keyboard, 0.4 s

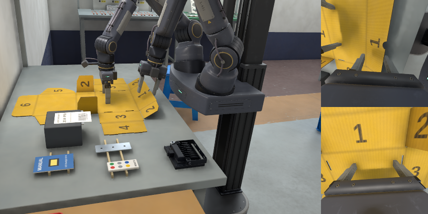R -208 508 1209, -1 100 0, -27 0 96, 110. L -31 465 1184, -21 98 -6, 94 22 25, 57. Base. Camera 523, 2 41 91, 100 -6 0

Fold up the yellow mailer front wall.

L> a45 r33 s24 j9 x1
